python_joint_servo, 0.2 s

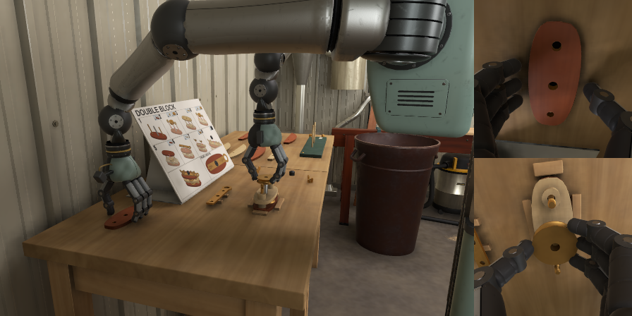R joints 108 5 -116 110 -61 11 0, 409 15 85, -4 0 -100, -97 -23 4, 46, tips 0 -30 145, 23 24 145, 0 33 147, -23 25 146. L joints 94 23 -126 54 -63 23 -40, 667 292 21, -2 -1 -100, 97 26 -2, 69, tips 0 44 145, 23 -42 147, 0 -43 147, -23 -43 147. Torso joints 766. Base. Camera -8 820 361, 52 -82 -24, -85 -53 0
right.servo_j([1.883, 0.090, -2.029, 1.920, -1.064, 0.184, -0.008])
right.gripper.move(0.046)
right.move_thumb(0.000, -0.030, 0.145)
right.move_index(0.023, 0.024, 0.145)
right.move_middle(0.000, 0.033, 0.147)
right.move_ring(-0.023, 0.025, 0.146)
left.servo_j([1.636, 0.399, -2.201, 0.936, -1.105, 0.407, -0.699])
left.gripper.move(0.069)
left.move_thumb(0.000, 0.044, 0.145)
left.move_index(0.023, -0.042, 0.147)
left.move_middle(0.000, -0.043, 0.147)
left.move_ring(-0.023, -0.043, 0.147)
torso.move(0.766)
base.move(0.000, 0.000, 0.000)

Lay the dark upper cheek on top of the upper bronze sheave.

right.servo_j([1.884, 0.090, -2.028, 1.922, -1.064, 0.184, -0.007])
right.gripper.move(0.031)
right.move_thumb(0.000, -0.018, 0.142)
right.move_index(0.023, 0.022, 0.145)
right.move_middle(0.000, 0.019, 0.144)
right.move_ring(-0.023, 0.022, 0.145)
left.servo_j([1.634, 0.398, -2.201, 0.933, -1.104, 0.407, -0.700])
left.move_thumb(0.000, 0.043, 0.145)
left.move_middle(0.000, -0.042, 0.147)
left.move_ring(-0.023, -0.042, 0.147)
